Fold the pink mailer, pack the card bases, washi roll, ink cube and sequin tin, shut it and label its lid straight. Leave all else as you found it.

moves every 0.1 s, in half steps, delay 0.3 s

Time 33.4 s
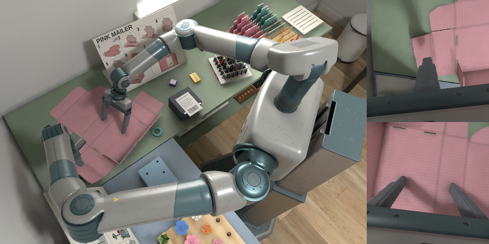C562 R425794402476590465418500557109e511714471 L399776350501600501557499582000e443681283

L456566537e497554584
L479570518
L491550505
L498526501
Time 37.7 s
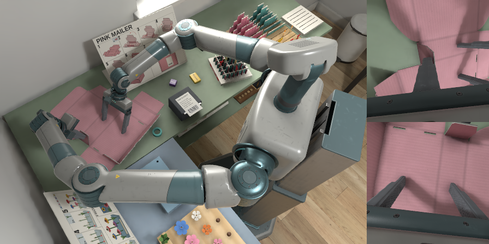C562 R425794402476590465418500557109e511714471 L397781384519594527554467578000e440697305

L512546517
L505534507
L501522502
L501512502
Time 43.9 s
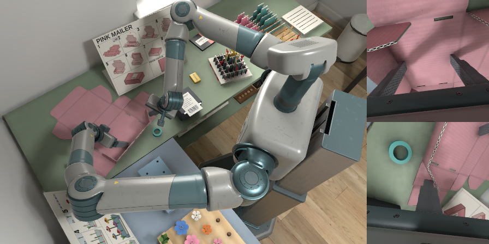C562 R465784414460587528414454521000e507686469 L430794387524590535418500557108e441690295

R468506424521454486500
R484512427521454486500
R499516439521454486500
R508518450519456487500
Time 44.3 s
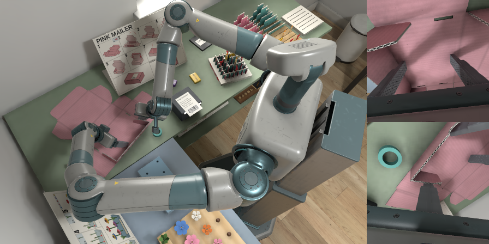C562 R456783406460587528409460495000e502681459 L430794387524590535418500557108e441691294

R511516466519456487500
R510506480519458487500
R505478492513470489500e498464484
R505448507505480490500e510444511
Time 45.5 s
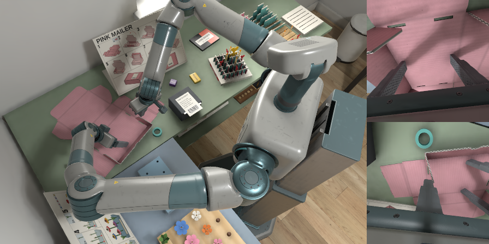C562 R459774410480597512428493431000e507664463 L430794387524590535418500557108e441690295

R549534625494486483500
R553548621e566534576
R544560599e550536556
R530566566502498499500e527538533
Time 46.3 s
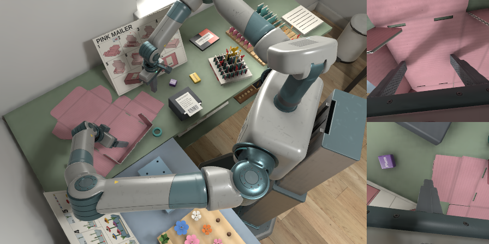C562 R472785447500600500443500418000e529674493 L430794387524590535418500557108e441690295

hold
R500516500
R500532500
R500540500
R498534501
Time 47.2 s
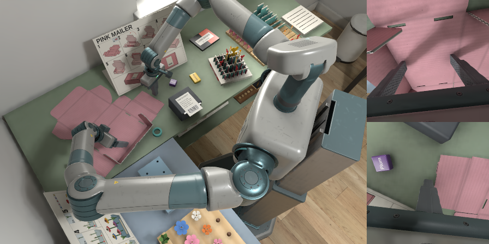C562 R472794448500600500443500418000e528680493 L430794387524590535418500557108e441690295

R490500484
R491500488
R495494491
R495488493
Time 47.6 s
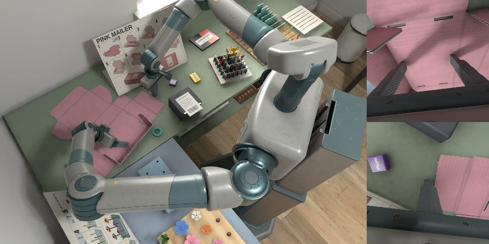C562 R472796447500600500443501418000e526682492 L430794387524590535418500557108e441690295

R495478491
R494468489
R489460483
R485454476e495474491
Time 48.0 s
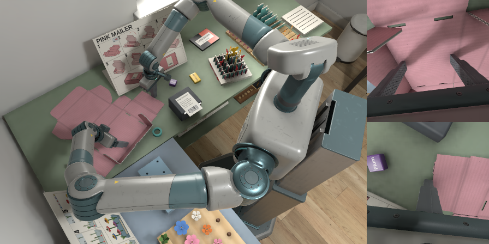C562 R471795446501600501443501418000e525681491 L430794387524591535418500557108e441690295

R478450468e488470483
R472450459
R466458448
R462470443
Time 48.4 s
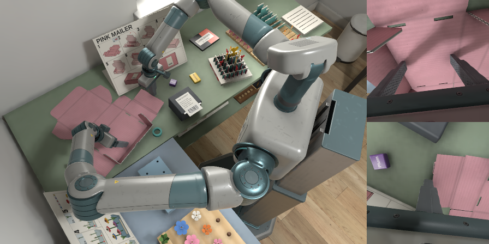C562 R470789445501600502443502418000e525678491 L430794387524591535418500557108e441690295

R462484442
R464494449
R476492464
R487488481
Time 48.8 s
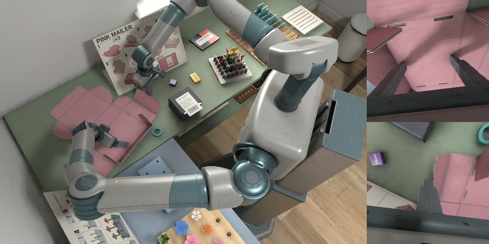C562 R466781439501600501443502418000e522673486 L430794387524591535418500557108e441690295

R503480503
R508476521
R486478537
R451484546e497506499
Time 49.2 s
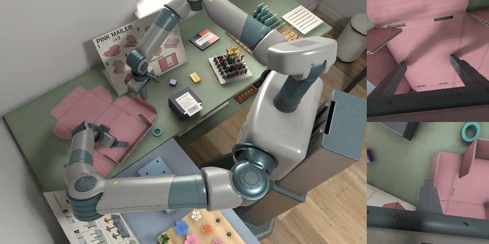C562 R461779432501600501443501418000e517673481 L430794387524590535418500557108e441690295

R423490551e484518486
R410496552e475528477
R414520550e471544474
R425546544e466560470
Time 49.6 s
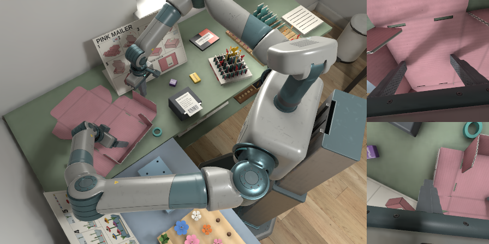C562 R459776437500600500443500418000e519672483 L430794387524590535418500557108e441690295

R451568530e474562475
R476570515e481556482
R494550506e490536491
Re494518494
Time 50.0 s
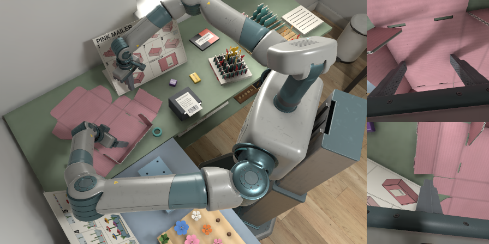C562 R444778446501600500443500418000e515678479 L430794387524590535418500557108e441690295

R500508500
hold
hold
R501518502
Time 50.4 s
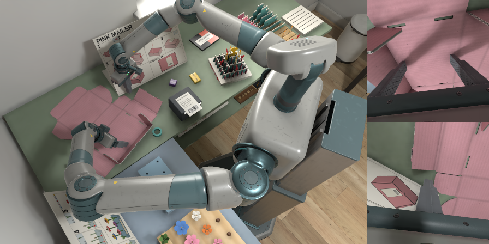C562 R441788448501600500443500418000e512685477 L430794387524590535418500557108e441690295

R501536502
R503542501
R500532500
R499522498
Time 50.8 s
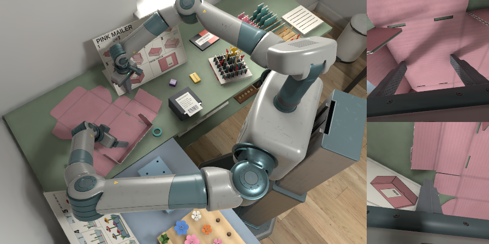C562 R440788448500600500443500418000e512686477 L430794387524590535418500557108e441690295

R499512496
R495506493
R494502489
R493500488
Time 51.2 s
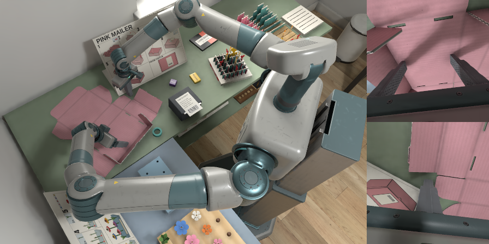C562 R440795448500600500443501418000e511690476 L430794387524590535418500557108e441690295

R493500488
R495494491
R495488493
R495476493
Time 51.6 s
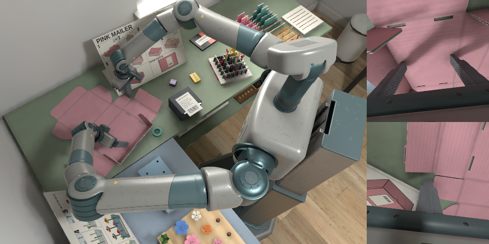C562 R439796446500600500443501418000e510691475 L430794387524590535418500557108e441690295

R494466489
R490458484497500503500
R486452479493500505500
R480450469486500509500
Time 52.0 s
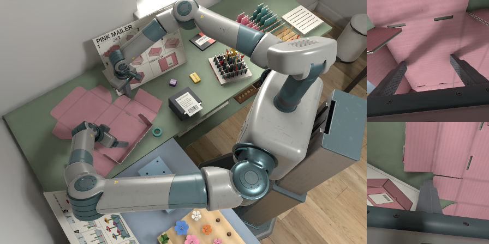C562 R439794446501600501443501418000e510690474 L430794387524590535418500557108e441690295

R473452461478500515500
R467460450471500521500
R462470443470500522500e514510521
R459484440470500522500
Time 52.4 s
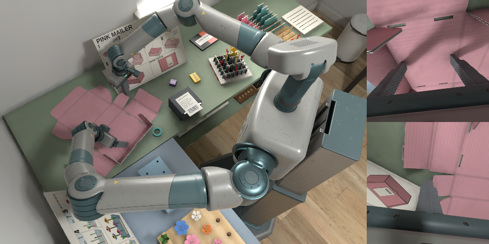C562 R438786444499600498443498418000e511686475 L430794387524590535418500557108e441690295

R459488440471500521500
R462502443478500516500
R463512445486500509500
R464524449
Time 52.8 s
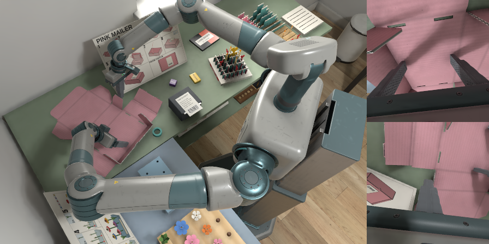C562 R431780434487598482445478420000e513686479 L430794387524590535418500557108e441690295

R468532454
R476544462
R483550472
R490546484
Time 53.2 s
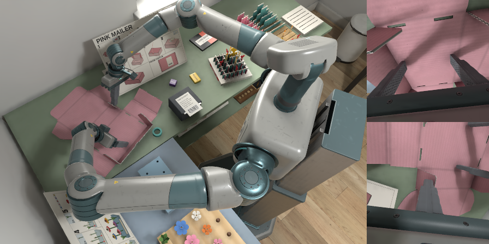C562 R425782425481594472447466422000e512692476 L430794387524590535418500557108e441690295

R495536493
R499520498
R501512502
hold
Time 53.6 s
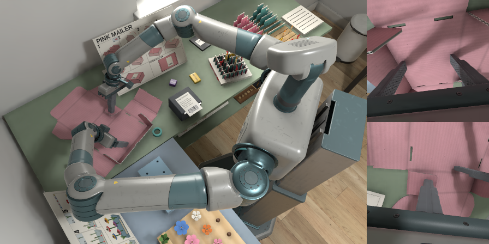C562 R421790419481594472447466422000e508698470 L430794387524590535418500557108e441690295

hold
hold
R503470501
R503436501500502500510e498458505
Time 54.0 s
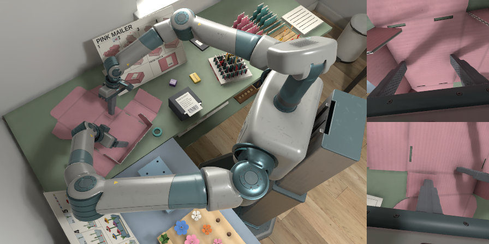C562 R421793419481594472447466422000e507700469 L430794387524590535418500557108e441690295

R503402501499506498509e502434510
R503394503501516496540
R510418509501546485540
R517450517503578473540
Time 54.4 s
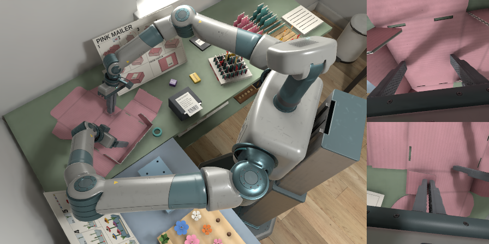C562 R421786419481594472446466423010e508697470 L430794387524590535418500557108e441690295

R525478521502600465540
R525492523504610464540
R526498525505614468534e481456460
R526500525509614471500
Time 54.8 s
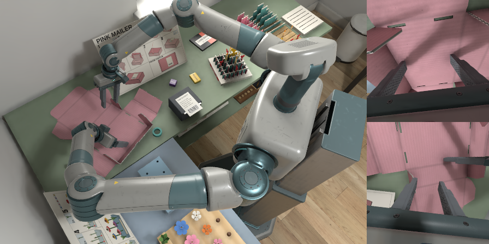C562 R423773421483596479422474444067e508684471 L430794387524590535418500557108e441690295

R527500527510616475500
R528510524513612476500
R522538520511588483500
R517564511509560488500
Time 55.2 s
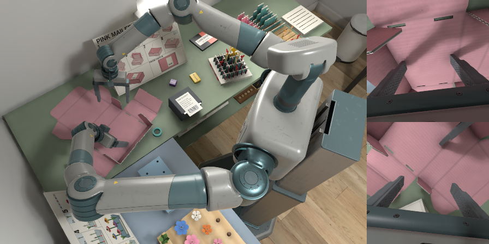C562 R427773425492599491401492507116e505675465 L430794387524590535418500557108e441690295

R523556498504532494500e489542493
R532528484e502522510
R536494481499504498500e510494516
R535476479497500497500e508480510
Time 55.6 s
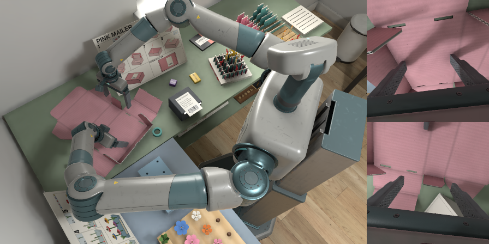C562 R431780428500600500416500554116e502675459 L430794387524590535418500557108e441690295

R535470474495498493500e507484508
R540472470491498488500e505492507
R546476468489498483500
R550480467487500481500
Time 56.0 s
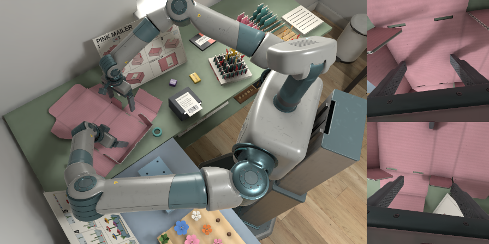C562 R436779425500600500418500557117e503675461 L430794387524590535418500557108e441690295

R552494466491498488500
R550506467499498496500
R543518472504498505500
R535524479508500510500 L506514498
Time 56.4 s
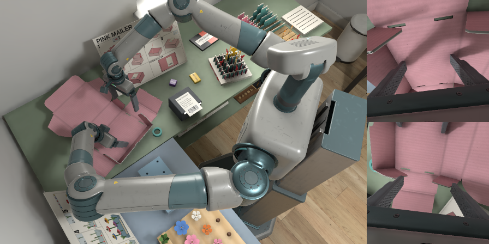C562 R443773420506600495418508557117e505671463 L430794387524590535418500557108e441690295

R523524487505500509500 L504490492
R514522493 L506456487
R509522497499498498500 L503416480
R511524496499498496493 L503384478501502502488e509428461
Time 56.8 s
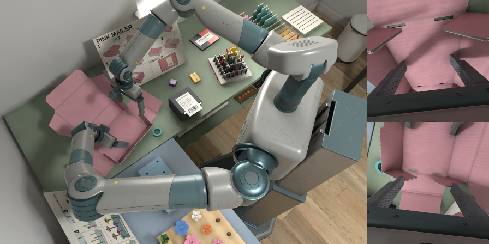C562 R448774417499600500418499557116e506666463 L430794387524590535418500557108e441690295

R511528496501498497500 L497380467499510504500
R509532497501498497483 L484390457501522508460
R509536497502498499500 L460430436500548519460
R506538500501498502483 L436474417503574531460
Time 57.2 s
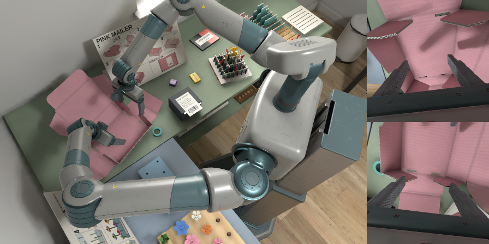C562 R448775417497600502418496557108e507664462 L430780384524591535418499557096e442683289

R506542500501500504500 L418510404503594537460e504518471
R505540502501500502485e492532501 L413526400502602540460
R509542501497500492500e492546507 L411532400499604539473
R509534501490498484489 L411534400498604537500
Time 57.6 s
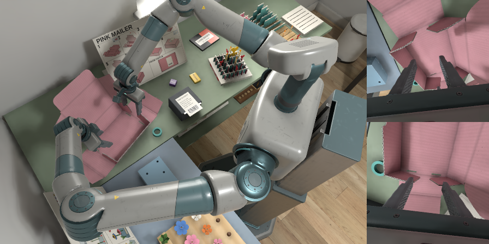C562 R448776416494600504418493557071e506664461 L423769372521593529441489580042e444676281

R511536500 L410534403495604534500
R507530502494500489496 L415532405494602530500
L426526420492588526500
R505526502499500496494 L443520436495570521500
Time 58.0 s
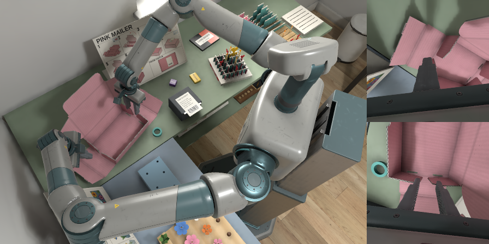C562 R449778415497600502418496557040e506667462 L407774354514597519502481598000e444680277

L465512462497542514500
L484504485498520507500
L497500499
L501500502
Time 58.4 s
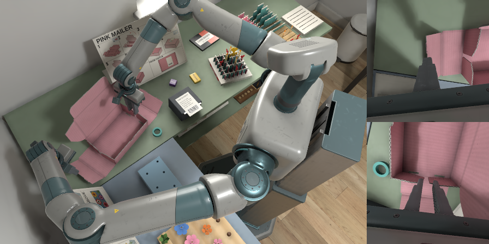C562 R449780415499600501418499557024e506669463 L395779340507599510552487585000e445685274

hold
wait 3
L499500504
hold
hold
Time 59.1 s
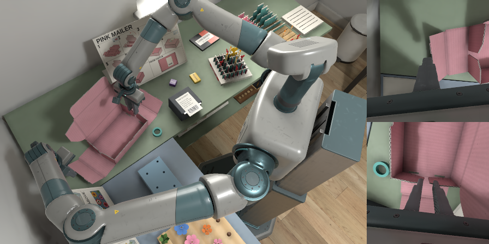C562 R449780415499600501418499557024e506669463 L394779339506599509556489582000e445685274

hold
hold
L502532499e496512512
L499560498
L501568497
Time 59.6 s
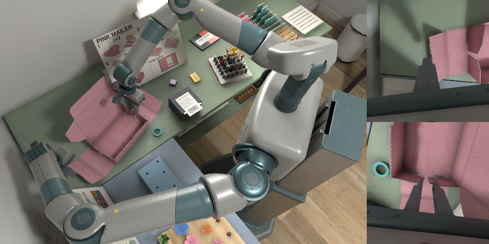C562 R449780415499600500418499557024e506669463 L393779339506599509556489582000e445685274

L501546502502500499500
L509508514514502491500
L519474529527502482500
L530456542530500478500
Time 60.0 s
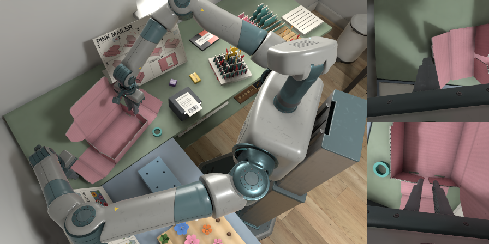C562 R449780415499600500418499557024e506669463 L393788339506599509556489582000e444689276

L538454552527500482500e505518485
L540448558517500488500e502506495
L541444560e501488502
L540444558502500499500
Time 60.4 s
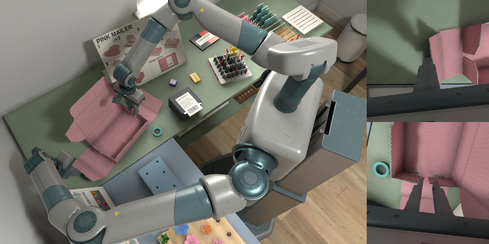C562 R449780415499600501418499557024e506669463 L397785344516596523555472579000e445692273

L539448556498500501510
L536462551497500503508
L532480548496500501525
L531498544502500499500
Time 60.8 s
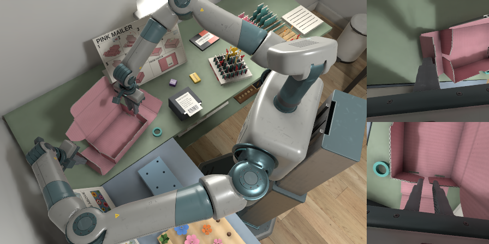C562 R449780415499600501418499557024e506669463 L404775353519594527554467577000e445690273

L530512542505500496540
L530526542510500492530
L530536542512500491526
L527542539
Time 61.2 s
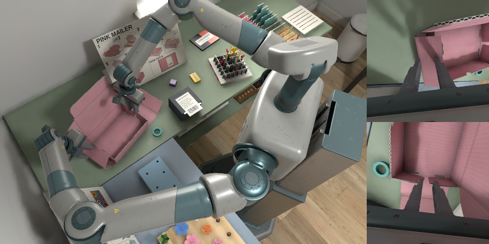C562 R449780415499600501418499557024e506669463 L409772361518595527554468578047e444687276

L522546530504500499503e494526524
L514544521493500505500e494508530
L507542508484500510500
L500536500475500518500
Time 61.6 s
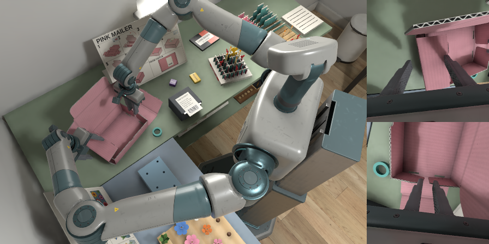C562 R449780415499600500418499557024e506669463 L414778368522592532552461576083e443692278

L495534493468500522487
L493530492465500526500
L493528492464500524474
L496522495471500519500
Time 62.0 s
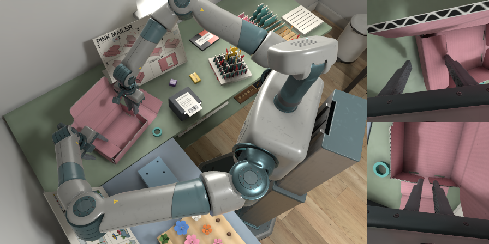C562 R449780415499600500418499557024e505669463 L415786370516596523555472579082e442692283

R503518503 L497516497479500514475
L499514498488500509500
L502510499493500505490
L503508501498500501490
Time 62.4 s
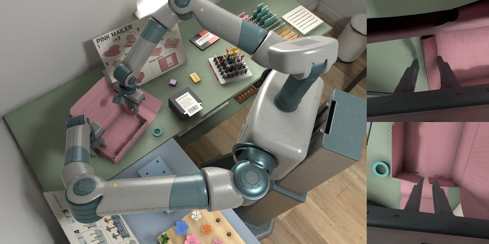C562 R449780415499600500418499557024e505669463 L414790369503600504557495582032e441688293

L505506502500502500490
L506506504502502499491
L506506506500500500492
L506504506499500498493
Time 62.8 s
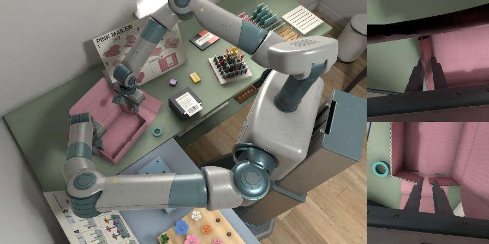C562 R449780416499600501418499557024e505669463 L414791368500600500557500582016e441687296

L507504508499500498494
L507504508499502498494
L507504508499502498494
hold
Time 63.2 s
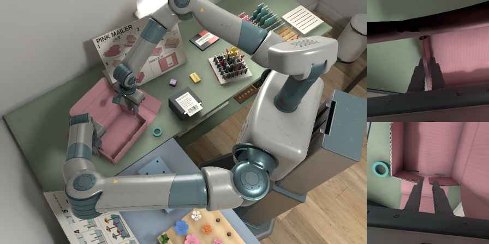C562 R449780416499600501418499557024e505669463 L413791368499600500557500582012e441687296

hold
hold
hold
R503484501
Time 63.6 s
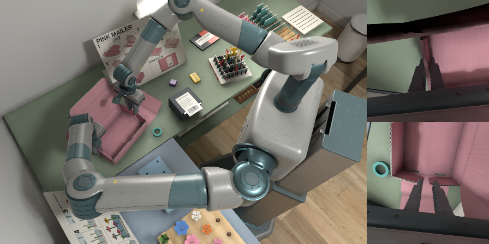C562 R449780415499600501418499557024e505669463 L413791368499600500557500582009e441687296

R502452493496502501493
R492434454491514512500
R482436411487526524491
R476458375483536534500e489450447
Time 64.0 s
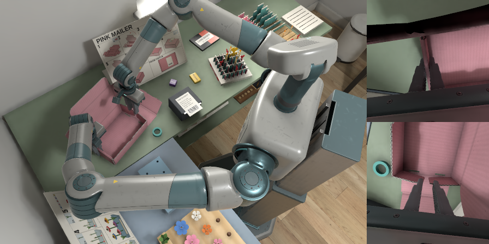C562 R449779416500600501418499557024e506669463 L413791368499600500557500582009e441687296

R468478360480542539494e480456427 Le499502509
R461492359476544540500e473482427
R452496362473546542500e468536452
R438494363467546544500e465576468
